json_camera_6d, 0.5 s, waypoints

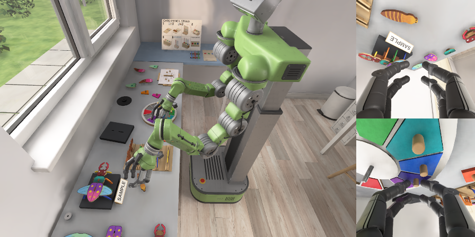R -138 0 1134, -56 77 31, 51 61 -60, 19, tips 18 -17 146, 18 18 145, -18 15 145, -18 -15 145. L -183 246 725, -52 82 25, 61 56 -56, 25, tips 18 21 146, 18 -21 147, -18 -20 147, -18 20 147. Base. Camera 840, 2 -72 -70
{"right": {"position": [-0.138, 0.000, 1.134], "rotation": [0.651, 0.184, 0.737, 0.509, 0.615, -0.603], "gripper": 0.019, "thumb": [0.018, -0.017, 0.146], "index": [0.018, 0.018, 0.145], "middle": [-0.018, 0.015, 0.145], "ring": [-0.018, -0.015, 0.145]}, "left": {"position": [-0.183, 0.246, 0.725], "rotation": [0.599, 0.138, 0.789, 0.611, 0.558, -0.561], "gripper": 0.025, "thumb": [0.018, 0.021, 0.146], "index": [0.018, -0.021, 0.147], "middle": [-0.018, -0.020, 0.147], "ring": [-0.018, 0.020, 0.147]}, "base": [0.000, 0.000, 0.000]}

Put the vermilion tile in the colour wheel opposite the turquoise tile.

{"right": {"position": [-0.121, -0.009, 1.089], "rotation": [0.742, 0.274, 0.611, 0.306, 0.673, -0.673], "gripper": 0.026, "thumb": [0.018, -0.021, 0.147], "index": [0.018, 0.021, 0.146], "middle": [-0.018, 0.020, 0.147], "ring": [-0.018, -0.020, 0.147]}, "left": {"position": [-0.183, 0.246, 0.725], "rotation": [0.599, 0.138, 0.789, 0.611, 0.558, -0.561], "gripper": 0.026, "thumb": [0.018, 0.021, 0.146], "index": [0.018, -0.021, 0.147], "middle": [-0.018, -0.021, 0.147], "ring": [-0.018, 0.020, 0.147]}, "base": [0.000, 0.000, 0.000]}
